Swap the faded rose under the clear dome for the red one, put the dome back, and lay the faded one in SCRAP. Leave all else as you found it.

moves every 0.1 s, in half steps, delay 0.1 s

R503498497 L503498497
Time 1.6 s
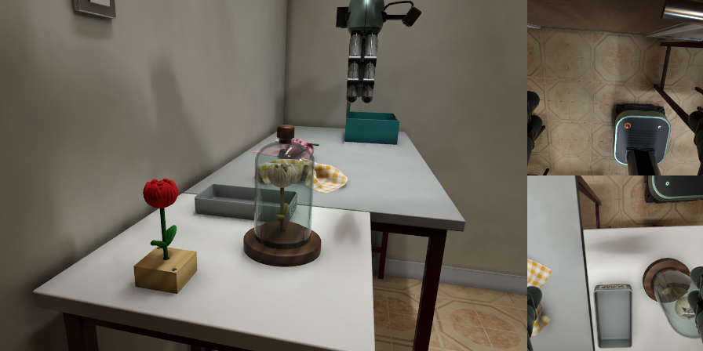C515 R539508411500600500477500403126t500425646i512574647m488574647e619451415 L435508264500600500523500597126t500575645i512426647m488426647e513457245

R498496491500500503500
R491494481501498507500
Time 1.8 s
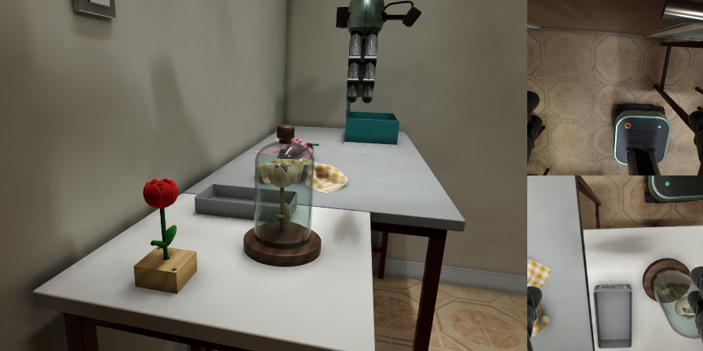C515 R539508411500600500477500403126t500425646i512574647m488574647e619451414 L435508264500600500523500597126t500575645i512426647m488426647e513457245

R479496460503496516500
R466500437505492527500
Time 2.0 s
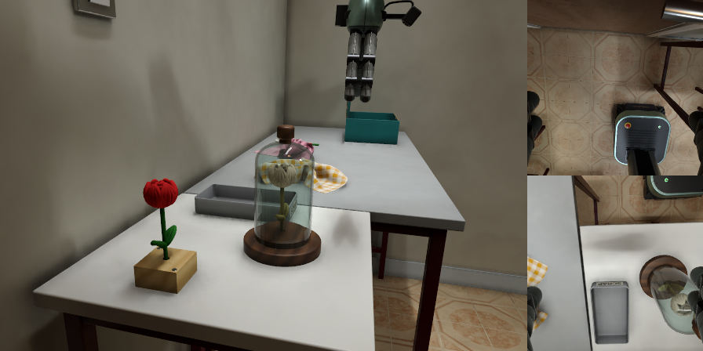C515 R538507409497600500478500403126t500425646i512574647m488574647e619452414 L435508264500600500523500597126t500575645i512426647m488426647e513457245

R456510422506488540500
R453520419507486550500
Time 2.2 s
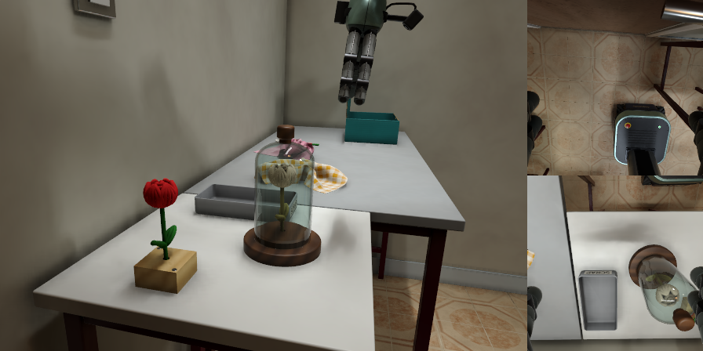C515 R533508402486599502481499402126t500425646i512574647m488574647e620456412 L435508264500600500523500597126t500575645i512426647m488426647e513457245

R461528428507486550500
R469532440507486550500
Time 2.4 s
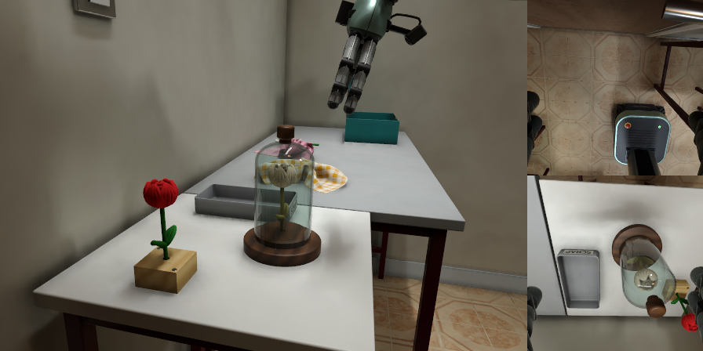C515 R527511394468595504486499401126t500425646i512574647m488574647e623461407 L435508264500600500523500597126t500575645i512426647m488426647e513457245

R479530457504488541500
R488522474504492529500
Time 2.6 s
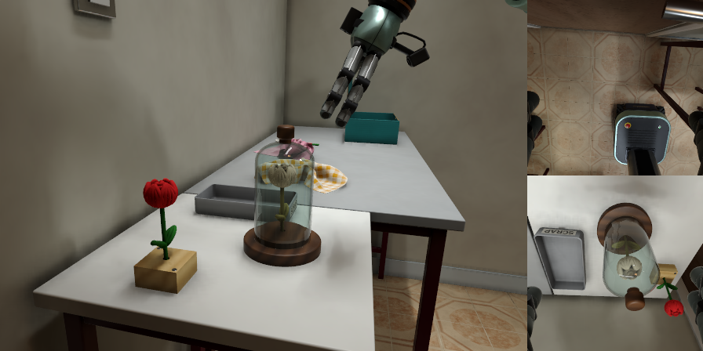C515 R524514388453588504491499400126t500425646i512574647m488574647e629467400 L435508264500600500523500597126t500575645i512426647m488426647e513457245

R494510487502496514500
hold
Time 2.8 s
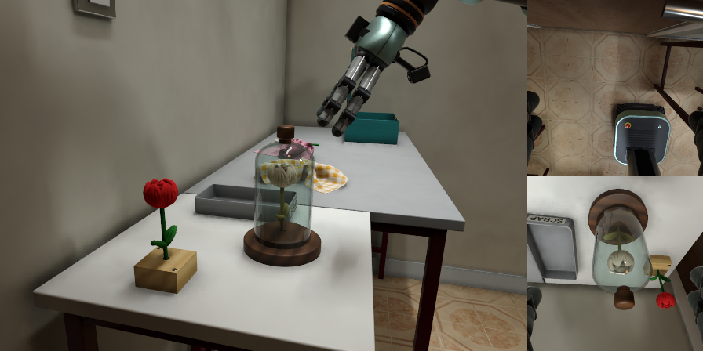C515 R523516386445584504493500400126t500425646i512574647m488574647e633469396 L435508264500600500523500597126t500575645i512426647m488426647e513457245

hold
hold
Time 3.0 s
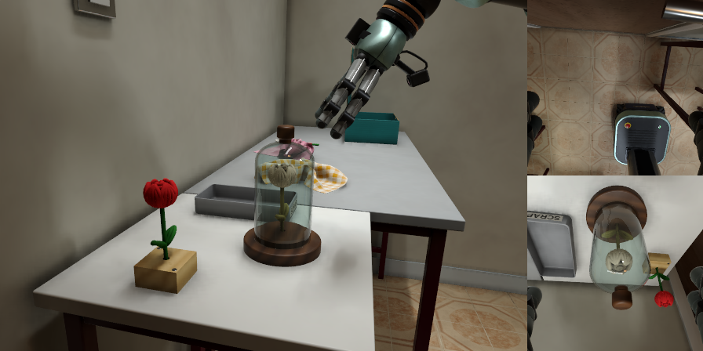C515 R522516386445583503494500400126t500425646i512574647m488574647e634470395 L435508264500600500523500597126t500575645i512426647m488426647e513457245

hold
hold
R503498497
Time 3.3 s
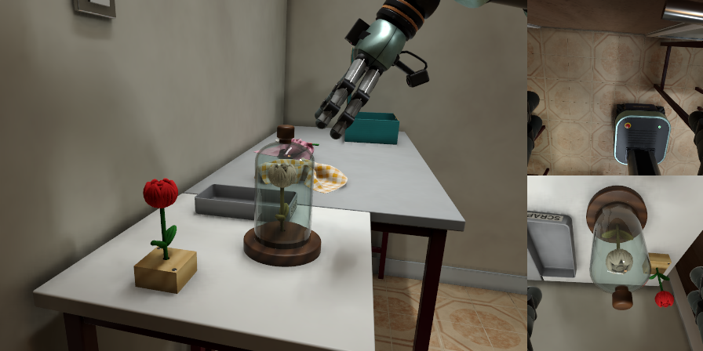C515 R522516386445583503494500400126t500425646i512574647m488574647e634470395 L435508264500600500523500597126t500575645i512426647m488426647e513457245

R505496496
hold
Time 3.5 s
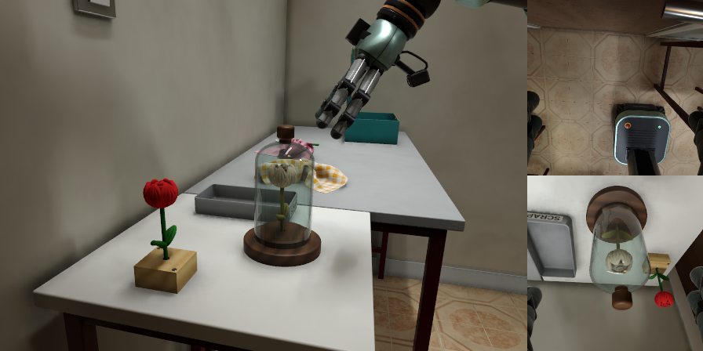C515 R522516386445583503494500400126t500425646i512574647m488574647e634470395 L435508264500600500523500597126t500575645i512426647m488426647e513457245

hold
hold
R499508498t500508500i500492500m500492500
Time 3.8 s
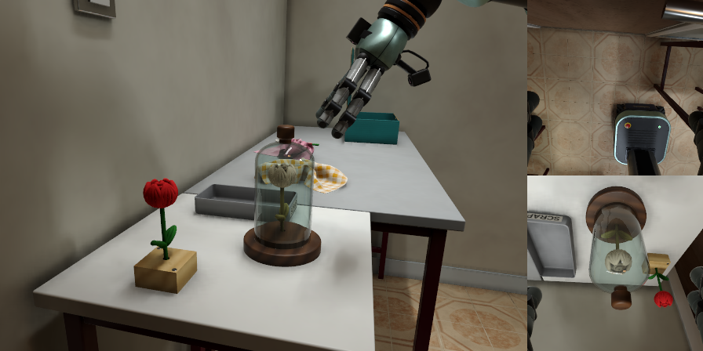C515 R522516386445583503494500400126t500425646i512574647m488574647e634469395 L435508264500600500523500597126t500575645i512426647m488426647e513457245

R492520497501500502500t500512500i500488500m500488500
R481536493t500511500i500489500m500489500
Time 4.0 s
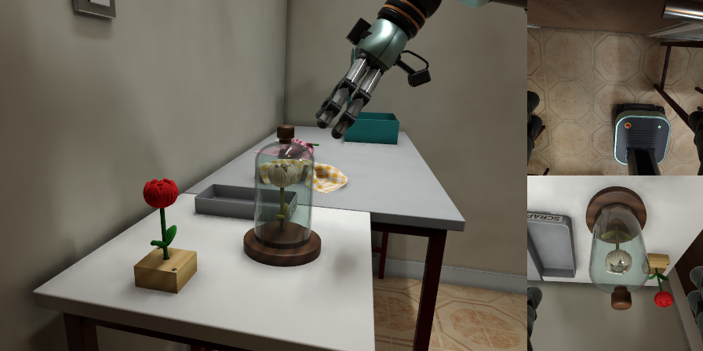C515 R522517386445583503494500400126t500427646i512572647m488572647e634470394 L435508264500600500523500597126t500575645i512426647m488426647e513457245

R472548492t500502500i500499500m500499500
R468554494t500510502i500493501m500493501
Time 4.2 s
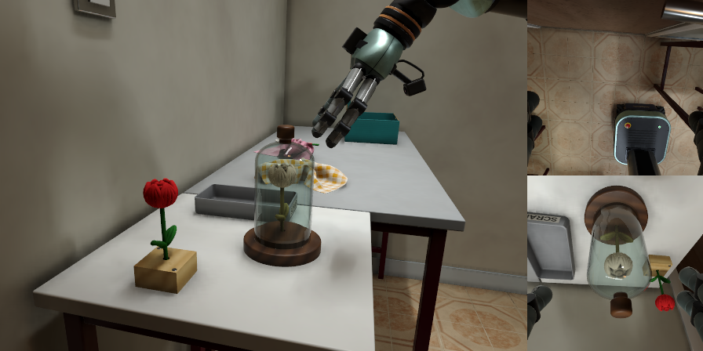C515 R520520385444583504494500400110t500436646i512563647m488563647e633476388 L435508264500600500523500597126t500575645i512426647m488426647e513457245

R466554498500500500500t500500499i500498500m500498500
R466552501t500501499
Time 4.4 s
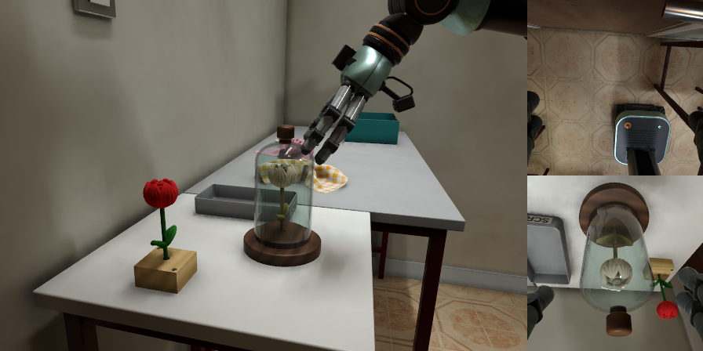C515 R517526385444583504494500400109t500437647i512563647m488563647e629482380 L435508264500600500523500597126t500575645i512426647m488426647e513457245

R469548501t500502500i500498500m500498500
R476538500t500515502i500488501m500488501
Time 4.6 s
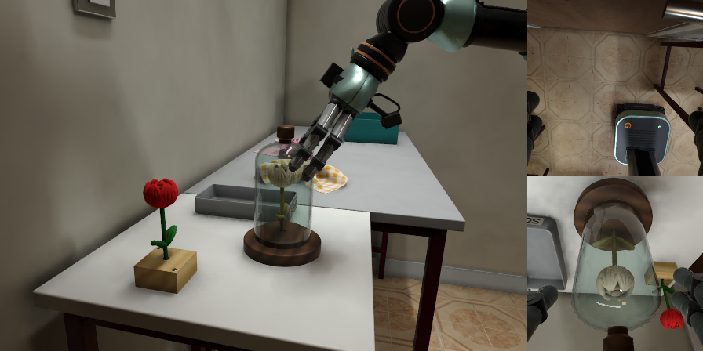C515 R513532385444583503494500400104t500439646i512559647m488559647e625485375 L435508263500600500523500597126t500575645i512426647m488426647e513457245

R483526499t500503500i500498500m500498500
R492512499t500496499i500503499m500504499
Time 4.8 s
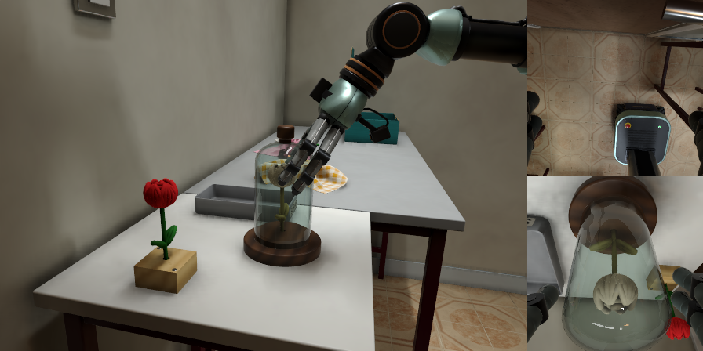C515 R510537385444583503494500400096t500443647i512557648m488557648e622487371 L435508264500600500523500597126t500575645i512426647m488426647e513457245

Rt500491498
hold
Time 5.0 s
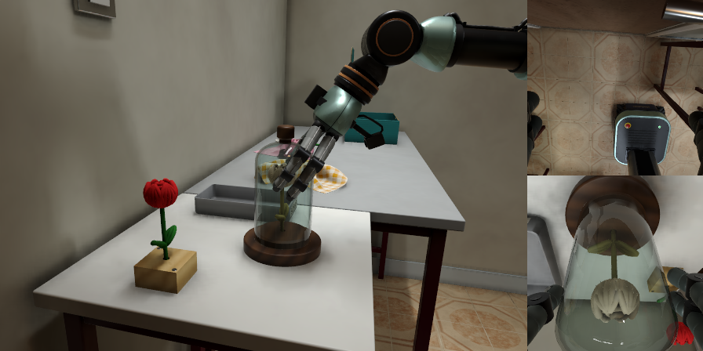C515 R509539385444583503494500400095t500444647i512555648m488556648e620488370 L435508264500600500523500597126t500575645i512426647m488426647e513457245

Rt500498499
Rt500508500i500496500m500497500
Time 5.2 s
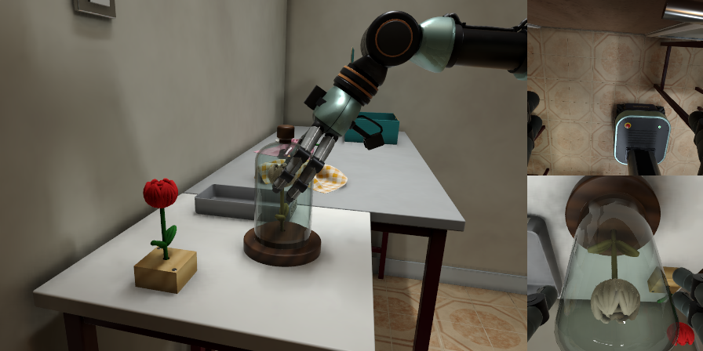C515 R509539385444583503494500400104t500439646i512559647m488560647e620488370 L435508264500600500523500597126t500575645i512426647m488426647e513457245

Rt500515500i500488500m500489500
Rt500513500m500488500
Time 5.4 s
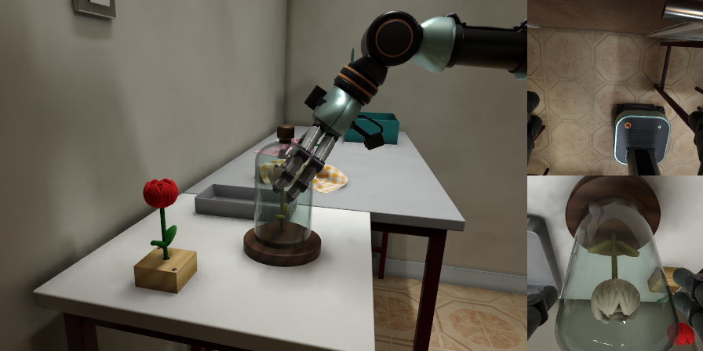C515 R509539385444583503494500400098t500443646i512557647m488558647e620488370 L435508264500600500523500597126t500575645i512426647m488426647e513457245

Rt500507500i500489500m500489500
Rt500497500i500498500m500499500
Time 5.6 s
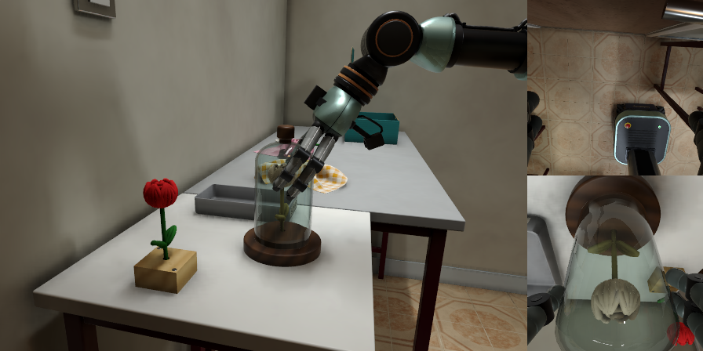C515 R509539385444583503494500400087t500448645i512552647m488552647e620488370 L435508264500600500523500597126t500575645i512426647m488426647e513457245

Rt500506501i500492501m500494501
Rt500516500i500487500m500489500
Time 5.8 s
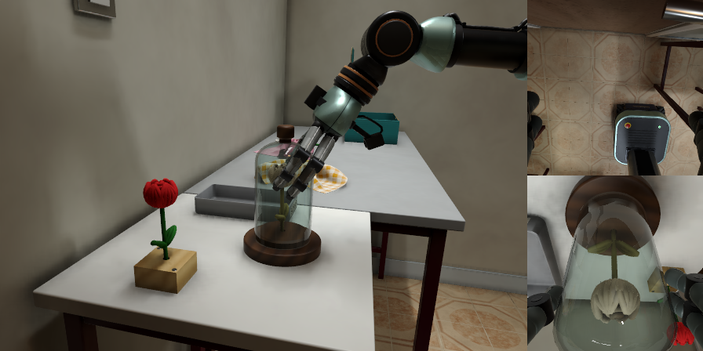C515 R509539385444583503494500400088t500446646i512551647m488552647e620488370 L435508263500600500523500597126t500575645i512426647m488426647e513457245

Rt500519500i500486500m500487500
R502496499t500522498i500482499m500483499
R502484499
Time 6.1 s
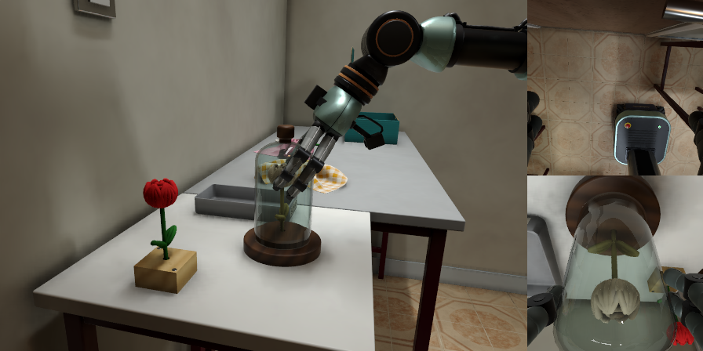C515 R509539385444583504494500400085t500448646i512550647m488550647e620488370 L435508263500600500523500597126t500575645i512426647m488426647e513457245

R502468499i500482499
R503440500
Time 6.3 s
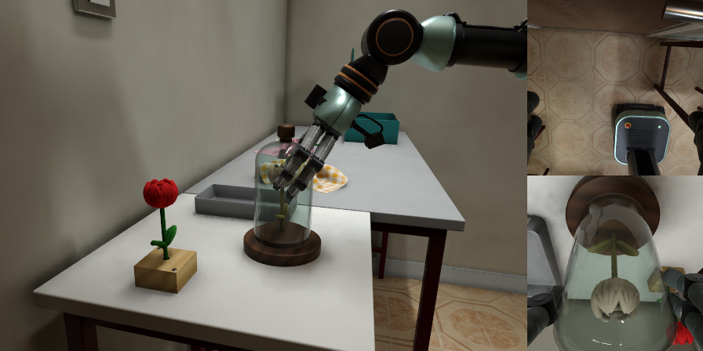C515 R509538385444583504494500400085t500448646i512550647m488550647e620488370 L435508264500600500523500597126t500575645i512426647m488426647e513457245

R503412500
R502392499
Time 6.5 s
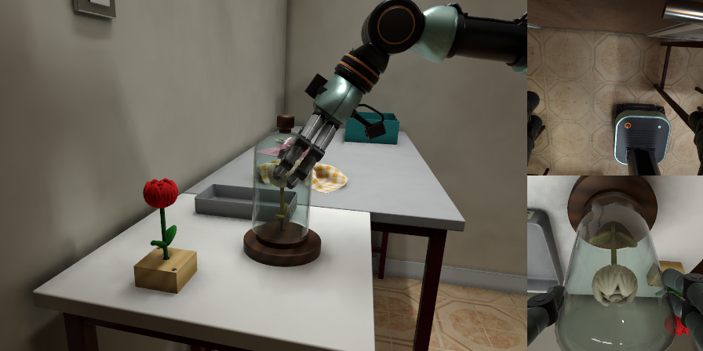C515 R509533385444583504494500400084t500449645i512549647m488550647e621487372 L435508264500600500523500597126t500575645i512426647m488426647e513457245

R500386497
R494384500
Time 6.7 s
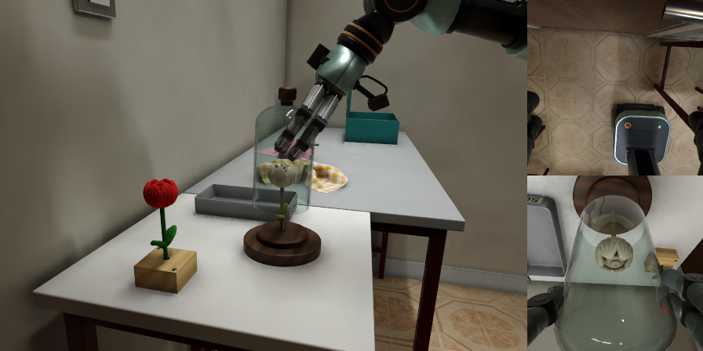C515 R509522385444583504494500400084t500449645i512549647m488550647e620485378 L435508264500600500523500597126t500575645i512426647m488426647e513457245

R484390503500498500500
R451422511500494500500
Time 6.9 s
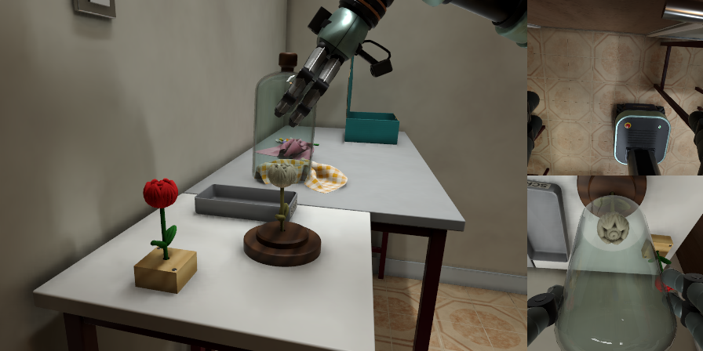C515 R508510385444583504494500400084t500449645i512549647m488550647e618482384 L435508264500600500523500597126t500575645i512426647m488426647e513457245

R418452519500490500500
R395478523500486500500
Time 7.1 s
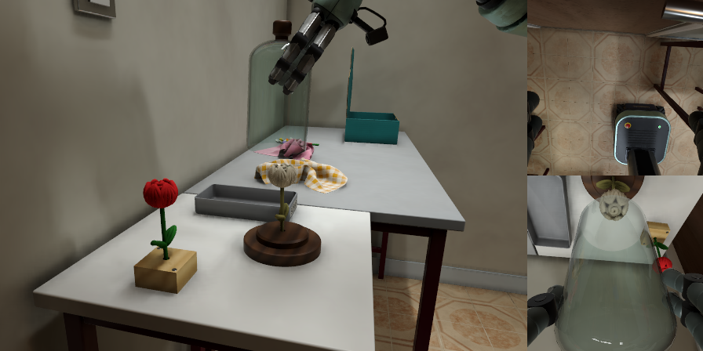C515 R504501386444583503495500400084t500449645i512549647m488550647e611481387 L435508264500600500523500597126t500575645i512426647m488426647e513457245

R389492522500486500500
R389506522500486500500
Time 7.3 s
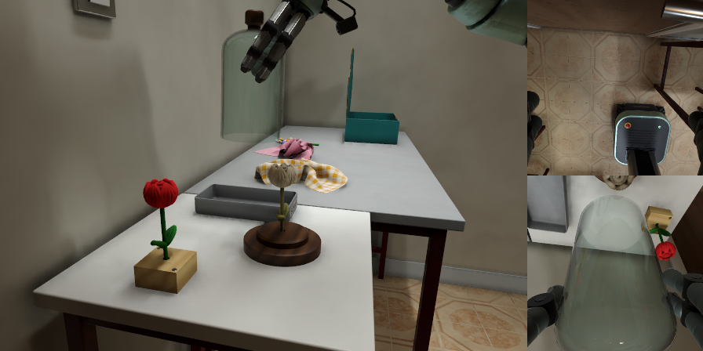C515 R494499389444583500500500400084t500449645i512549647m488550647e599483385 L435508264500600500523500597126t500575645i512426647m488426647e513457245

R397520521500488500500
R418550519502490499500
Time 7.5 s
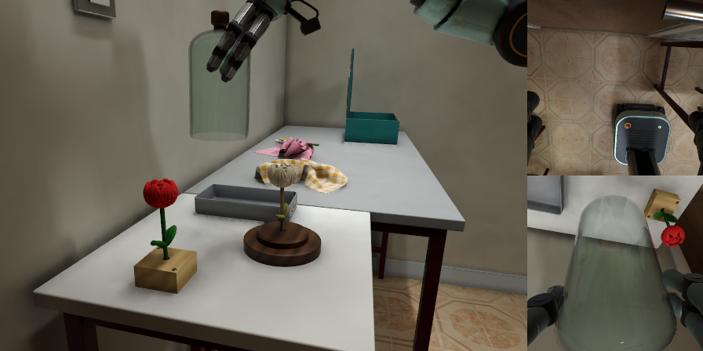C515 R482500391445583497505499400084t500449645i512549647m488550647e586482381 L435508264500600500523500597126t500575645i512426647m488426647e513458245

R440578513503492500500
R470600508
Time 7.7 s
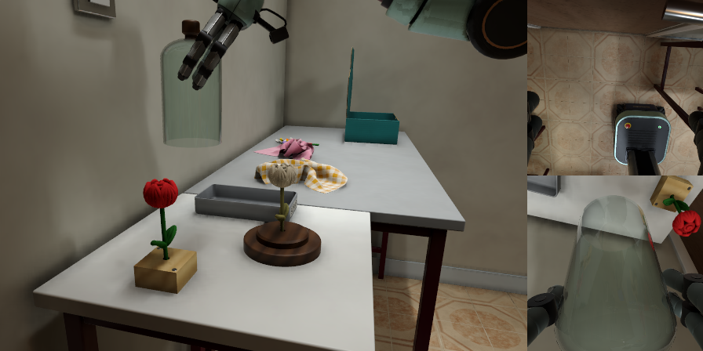C515 R472504394446584494510499400084t500449645i512549647m488550647e577481378 L435508264500600500523500597126t500575645i512426647m488426647e513458245

R490606504
R503612500
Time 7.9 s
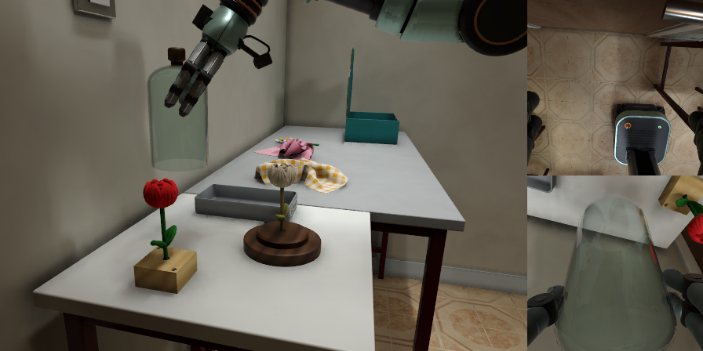C515 R467514395446584493512500401084t500449645i512549647m488550647e574481376 L435508264500600500523500597126t500575645i512426647m488426647e513458245

R504610499
R506594500
